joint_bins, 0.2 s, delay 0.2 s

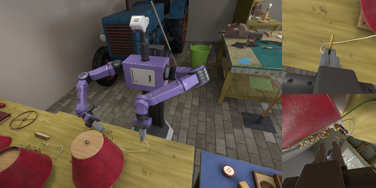R joints 78 54 91 92 0 -37 38, 602 -87 130, 32 93 -15, -54 5 -84, 17. L joints 125 35 55 105 -66 -78 90, 560 161 103, 36 9 -93, 6 -100 -8, 5. Torso joints 646. Base. Camera 990 383 787, -72 -34 -61, -37 92 -8

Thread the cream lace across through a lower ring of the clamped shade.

101 124 152 132 145 139 102 46 131 106 128 121 124 115 106 0 128 128 128 128
